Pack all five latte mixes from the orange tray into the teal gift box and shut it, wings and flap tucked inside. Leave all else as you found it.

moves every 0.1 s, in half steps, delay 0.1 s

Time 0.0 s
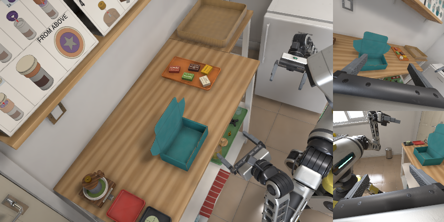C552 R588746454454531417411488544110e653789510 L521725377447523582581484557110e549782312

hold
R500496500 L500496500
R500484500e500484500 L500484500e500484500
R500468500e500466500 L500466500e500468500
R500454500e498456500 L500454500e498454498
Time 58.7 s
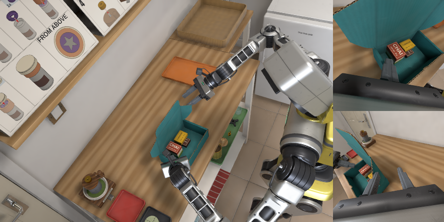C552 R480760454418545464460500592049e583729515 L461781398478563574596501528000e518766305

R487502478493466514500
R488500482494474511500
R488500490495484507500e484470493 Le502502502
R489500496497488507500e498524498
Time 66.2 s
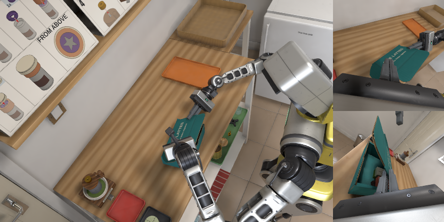C552 R481769437437527427440423523005e582759505 L466744393473564572595504532000e510752304

R482496510493506465500 L460520422501506494500
R484494511488508462500 L463536428501506494500
R484496513486508460500 L469548435501506496500
R485496515486508460500 L483548456502504498500
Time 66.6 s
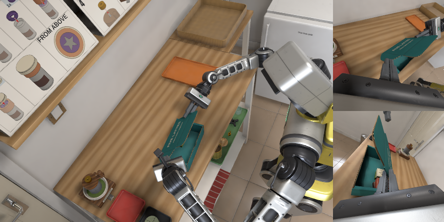C552 R478766438442536427425441530005e576752505 L458751377479564574596500527000e517751295

R485498515486510460500 L498544480
R487500515486510462500 L504530497
R487502515486510462500
R487504517484510460500
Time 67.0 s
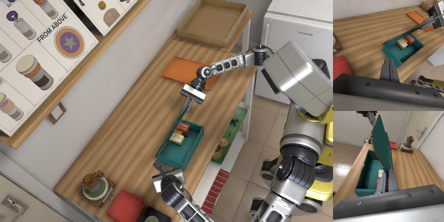C552 R474763441447541426416463540005e572748505 L458758374479564574596500527000e520753293

R487506517484510460500
R487510517484510460500
R487512517484508460500
R489514515487506464500
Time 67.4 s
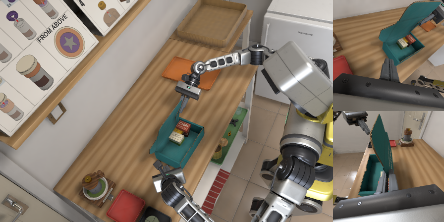C552 R471761444452543423413489548005e567745502 L458758374479564574596500527000e520753293

R494516511490506471500
R500518508496504480500
hold
hold
